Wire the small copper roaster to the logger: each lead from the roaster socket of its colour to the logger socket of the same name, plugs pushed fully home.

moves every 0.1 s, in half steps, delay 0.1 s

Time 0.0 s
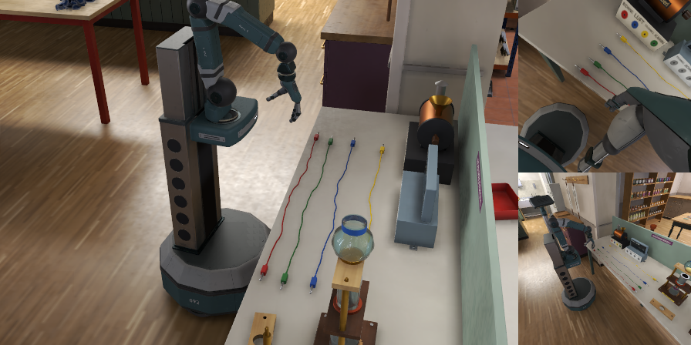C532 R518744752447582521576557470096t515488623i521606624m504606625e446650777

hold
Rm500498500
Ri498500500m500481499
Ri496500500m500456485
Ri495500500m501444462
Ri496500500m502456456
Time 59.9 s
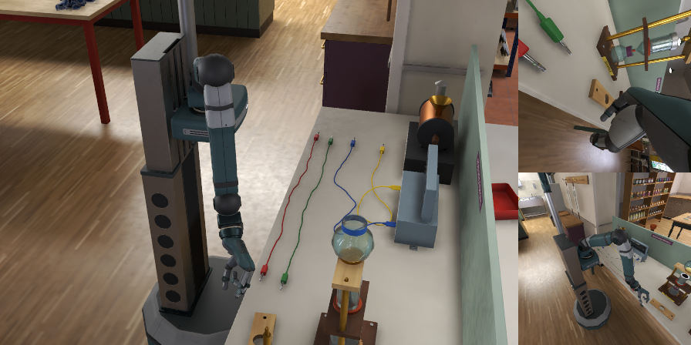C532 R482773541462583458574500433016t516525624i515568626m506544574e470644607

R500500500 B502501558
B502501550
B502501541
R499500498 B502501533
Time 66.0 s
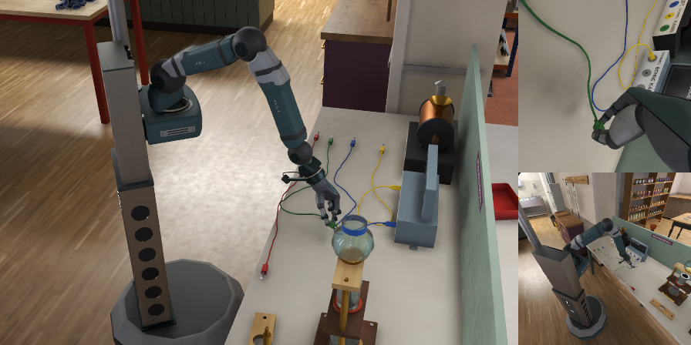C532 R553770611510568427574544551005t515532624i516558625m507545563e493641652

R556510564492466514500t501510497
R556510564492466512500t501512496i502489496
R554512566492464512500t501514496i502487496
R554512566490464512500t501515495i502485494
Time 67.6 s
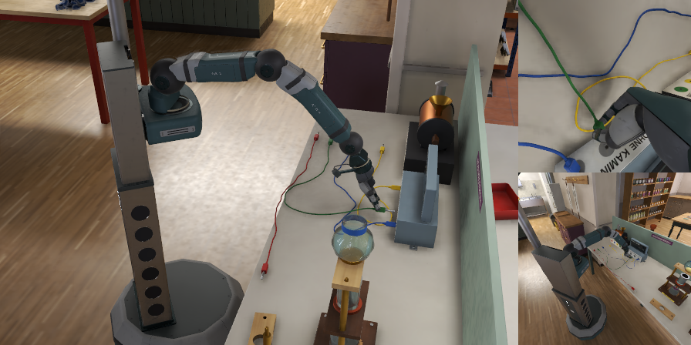C532 R593778638540562432521566572004t515533624i516558626m507545563e507664667

R510500498500502498500
R518500494
R522500494500502498500
R520498494
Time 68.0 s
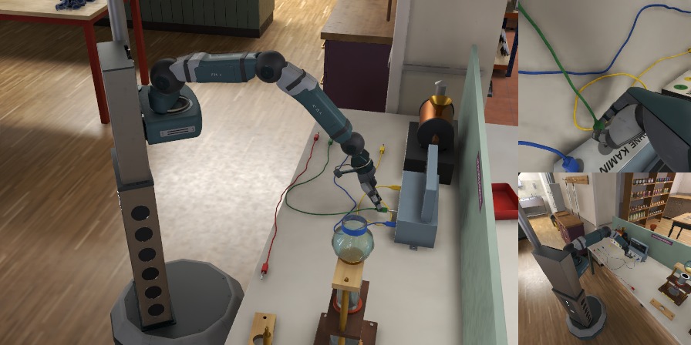C532 R595778637540562432522565572005t515532624i516558626m507545563e507666667

R512498498
R504498498
hold
hold
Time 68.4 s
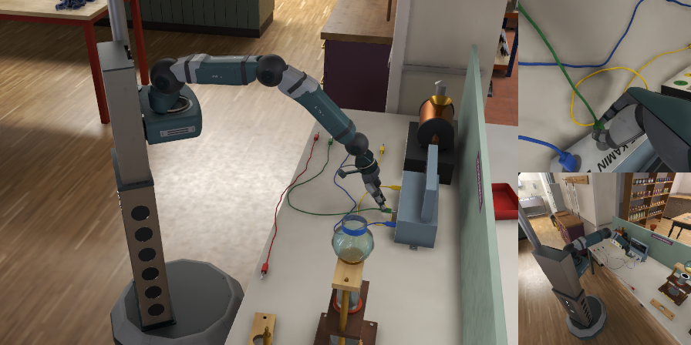C532 R598778636540562432523565572005t515532624i516558626m507545563e508669667

R502500500
R508500498t502514496i503486495
R514498496t503520493i504480492
R520498492t503523491i504477490
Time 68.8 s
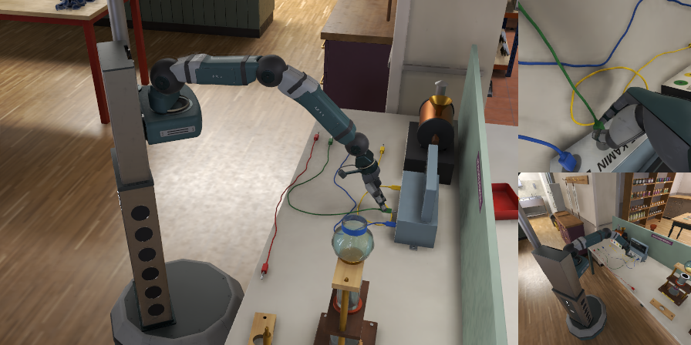C532 R598778636540562432523565572004t515532624i516558626m507545563e508669667

R522498492t502527489i503473487
R524498492t503530486i503469483
R526496492t503533484i505465480
R530496490t503537481i506462477
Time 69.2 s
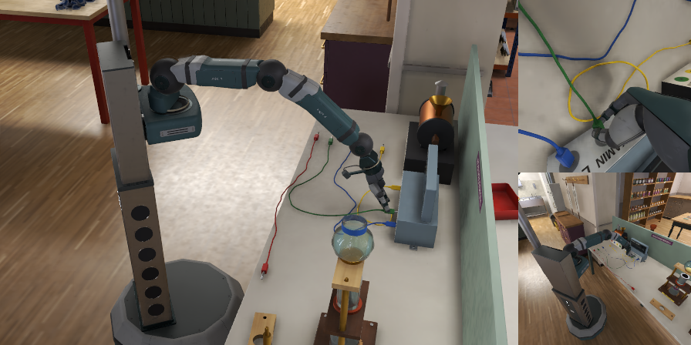C532 R601778635539562432522565572003t517534624i518558626m507545563e508673667

R526498490t505540477i508459473
R520496492
hold
hold
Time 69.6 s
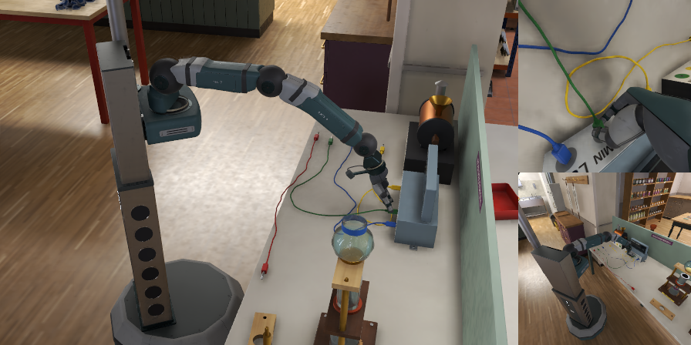C532 R604778634539562432522565572002t517534623i517558626m507545563e508678667

hold
R520496492
R524496490
R524496490
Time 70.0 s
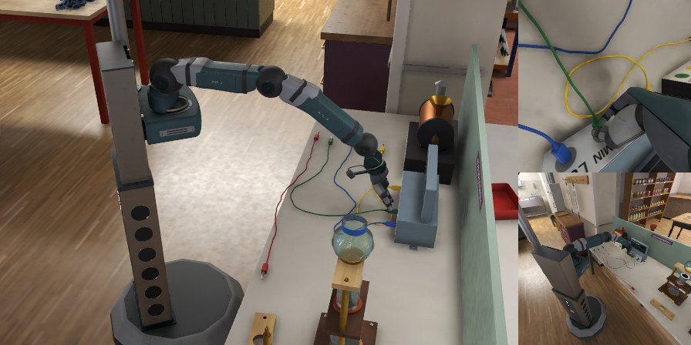C532 R604778634539562432522565572002t519535623i517558626m507545563e508678667

hold
hold
R514500494t500533483i507463478
R506500498t499527488i505469484m500500499
R500502500t498520492i504475489
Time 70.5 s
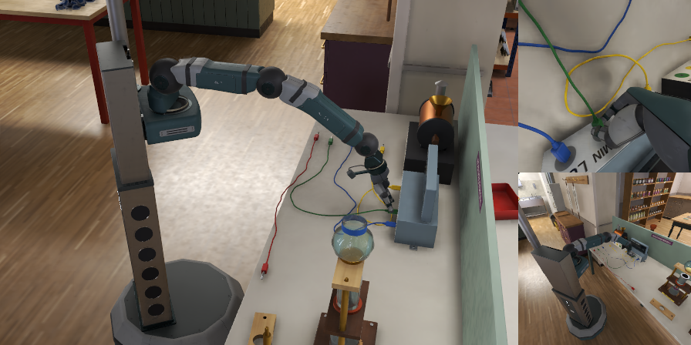C532 R604777634539562432522565572002t520535623i517559626m507545563e508678667

R494502502t498517494i503479491
R494500502t499515495i503482492
R498500502t500512497i503485495
R498500502
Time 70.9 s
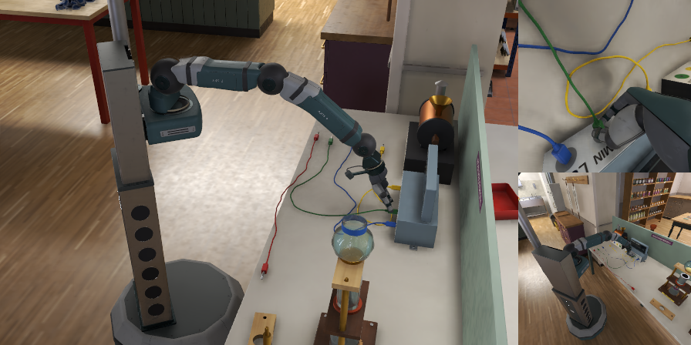C532 R604778635540562432523565572003t517533624i516558626m507545562e508675667

Ri501486495
Rt500507498i501491497
Rt500503499i500497499
R500498502t500499500i501501500
Rt500497500i500503500
R500498504t500495500i500505500
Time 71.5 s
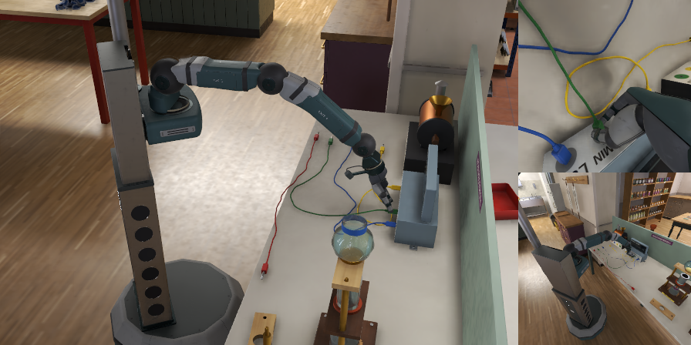C532 R603778635540562432523565572006t517532624i516560626m507545562e508675667

R494492510500500498500t499492500i499510499m500498504
R486484516502502498500t499494500i499507499m500499507
R470474524504506494500t499498500m500497507
R450468524506512492500m500499507
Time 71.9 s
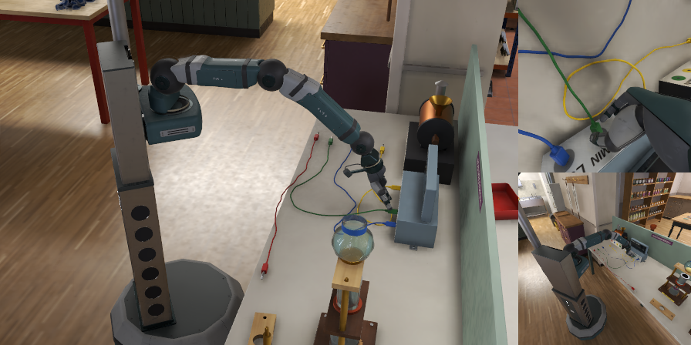C532 R602776637540561432524565572016t516525624i516568625m507544565e508671668

R430468502508520490500t499501500m500500503
R418474474510528488500m500500502
R412482455510532486500m500500502
R412486447510534486500
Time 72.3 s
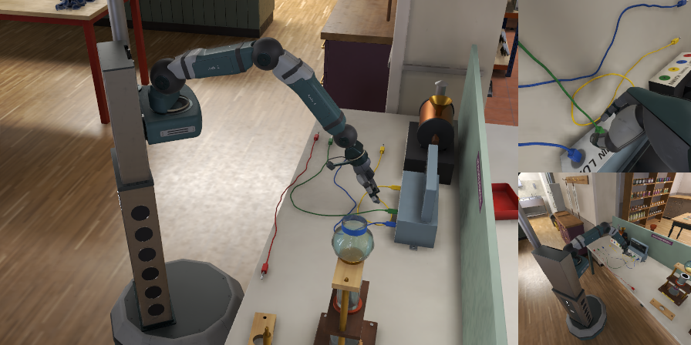C532 R589770637535562430538559571016t515525624i515569625m507543571e504654667

R414488445510534488500
R416488445510534488500m500501501
R416492445510534488500
R416496444510534486500m500501501
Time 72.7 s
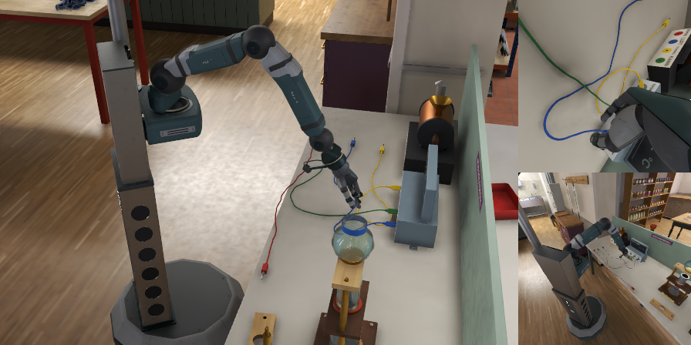C532 R570767627525564427560549563015t515525624i515569625m507542573e498643661

R418500446508532486500
R420504446508532486500
R420506446508534486500
R420508446508534486500
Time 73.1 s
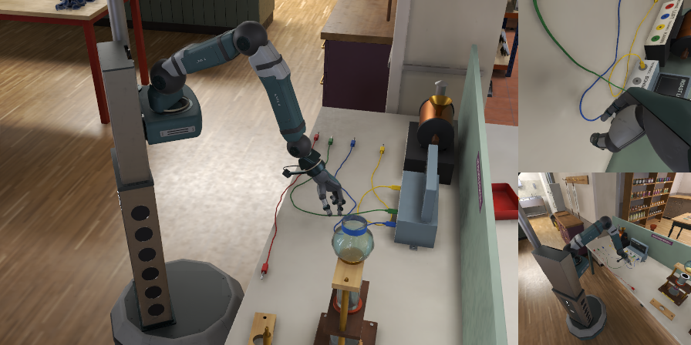C532 R553767616514567427578538550016t515525624i515569625m507543574e492638654

R420510446508534486500
R422510446506534484500
R422512448506532484500
R422514450506532484500
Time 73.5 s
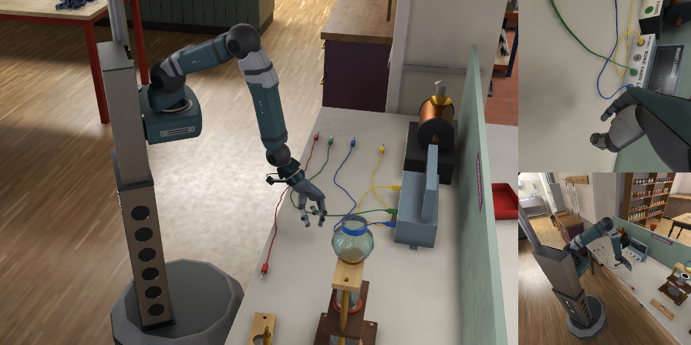C532 R536769606504570429592525530016t515525624i515569625m507543574e487638646

R424514450506532484500
R424516448506532484500
R424516450506534484500
R426516452504532484500
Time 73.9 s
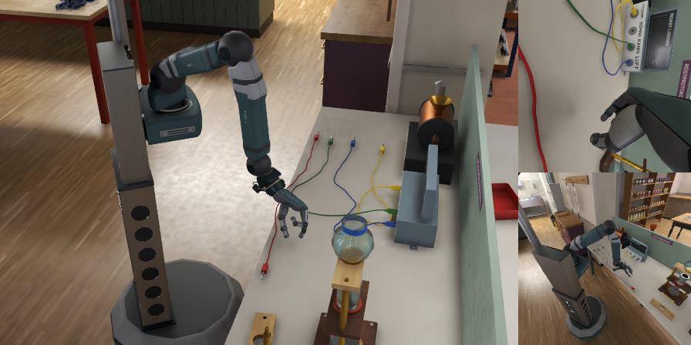C532 R521772596496574432599513508016t515525624i515569625m507543574e482640637

R432516456502528486500
R442514462502524488500
R456510472502518490500
R470506482502512494500
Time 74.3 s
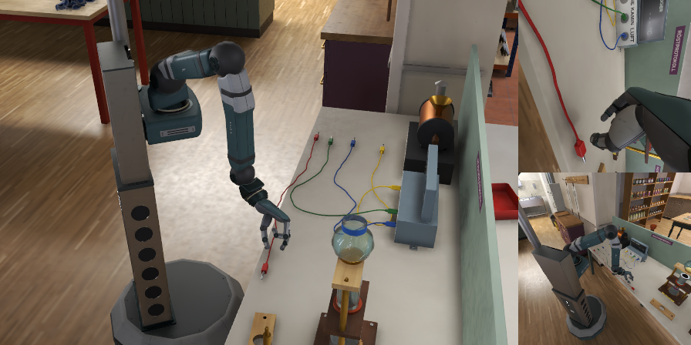C532 R507775587490576436599503488016t515525624i515569625m507543574e477644629

R484502490500506498500
hold
hold
hold
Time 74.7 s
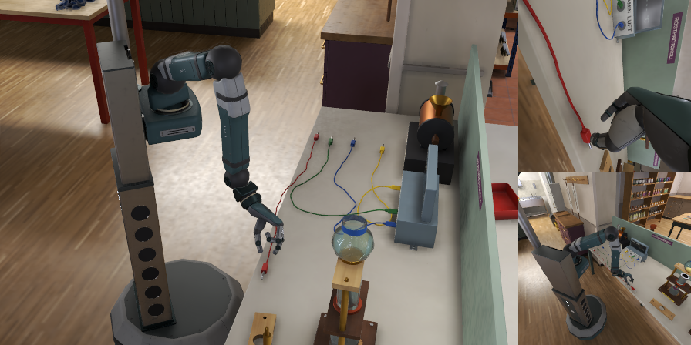C532 R503776585488577437598500482016t515525624i515569625m507543574e475645627

R498510492
R496520484498502500500
R494532476498504500500
R494536472498504500500t500503500i500497500
R494534476
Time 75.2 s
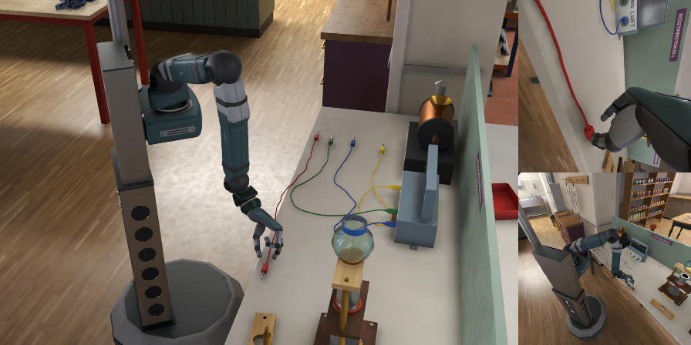C532 R502780582487576436598500481016t515525624i515569625m507543574e475649624

R496524482500502500500t500504500i500497500
R498512490500502500500t500504500i500496500
R498506494t500504500i500496500
Rt500504500i500496500
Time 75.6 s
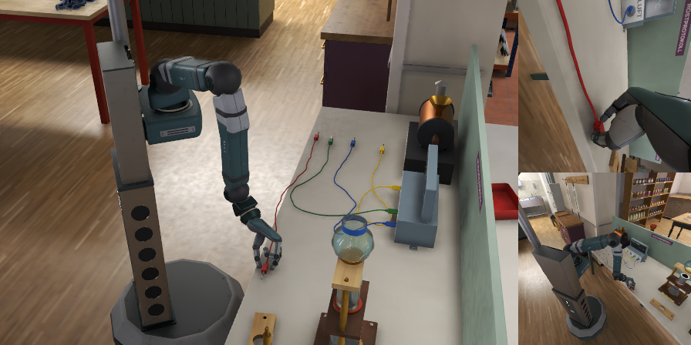C532 R501785578486576436598500479010t515529624i515566625m507543574e474655622

R500500500t500504500i500496500
Rt500504500i500496500
Rt500504500i500496500
Rt500502499i500498499
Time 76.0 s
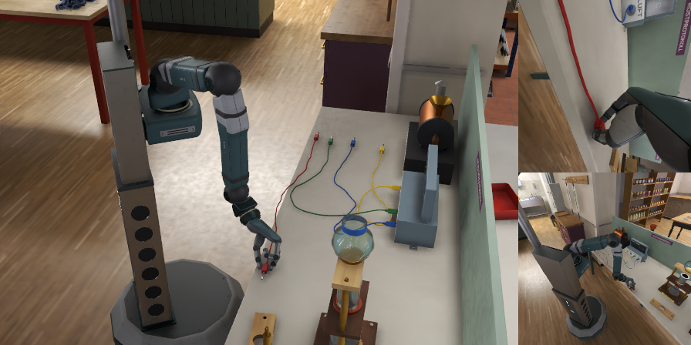C532 R501785578486576436598500479005t515533624i515562625m507543574e474655621

Rt501506498i501494498m500500499
Rt501507497i501493497m500500497
Rt501504499i501496499
Rm500500497
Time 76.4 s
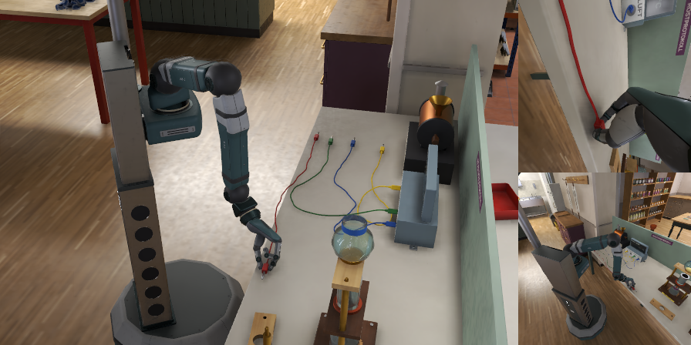C532 R501786578486576436598500479003t515534624i516560625m507543572e474655622

Rm500500497
R500498500t500506499i500495499m500500497
R502486504500498502500t501508498i501493498m500500497
R504470512498494504500m500500497
R512454524498488510500t501509497i502491497m500500497
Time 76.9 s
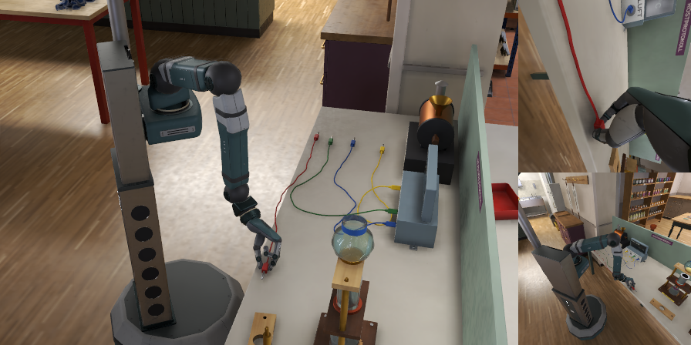C532 R501784578486576436598501479003t515534624i515561625m507544568e474654622

R524444536498480514500m500500497
R540450548496474516500m500500497
R554466556496470516500
R562480562496466516500m500501498
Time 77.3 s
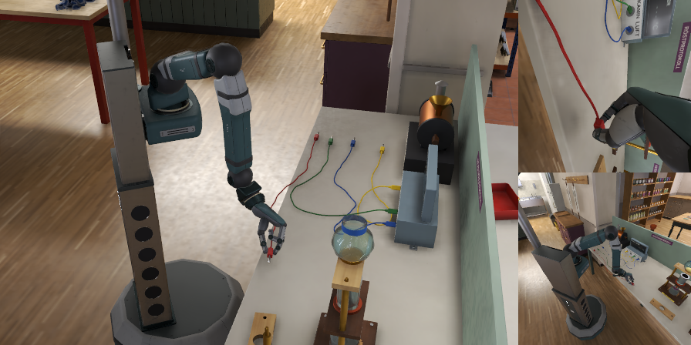C532 R506774585488573433599509492003t515534624i516560625m507544565e476643629

R566488564494466516500
R568492564494466514500
R568494564494466514500
R568496566494466514500
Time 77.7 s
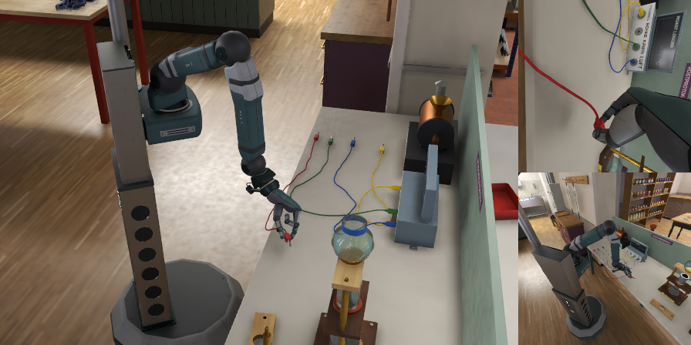C532 R519771597497569428597520516003t515534624i516560625m507545563e482639638

R570496566494466514500
R570496568494466514500i500492498
R570498568494466514500
R570500568492466514500
